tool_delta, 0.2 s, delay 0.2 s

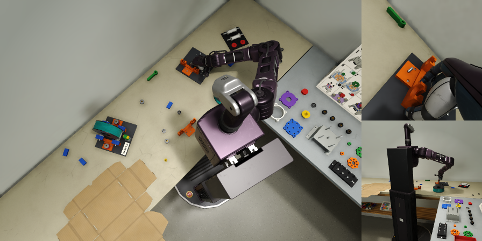R 79 1265 693, -3 100 -1, -82 -2 57, 30, tips 13 10 104, 13 67 105, 5 38 58, -9 35 50, -19 33 46. Base. Camera 1305, -1 96 29, 100 1 0

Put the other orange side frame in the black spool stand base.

R493496463500500500499t500500500i500500500m500500504r500500505l501499503 B500500500
